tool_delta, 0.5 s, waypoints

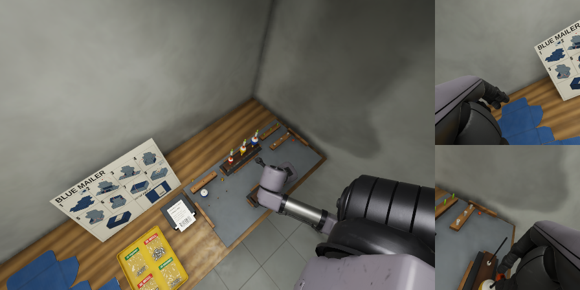R 256 802 313, -4 99 10, 87 -2 49, 0, tips 14 35 125, 21 56 127, 5 44 68, -12 42 60, -27 39 55. L -434 592 -173, 0 100 0, 81 0 -58, 96, tips 15 12 123, 26 -105 124, 5 -106 125, -16 -106 122, -40 -102 103. Base. Head -54 60. Camera 987, 0 87 50, 100 0 0

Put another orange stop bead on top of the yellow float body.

R495503532500500500501t502509498i499492497m500500500r500500500l500500499 L500500500t500500500i500500500m500500500 B500500500
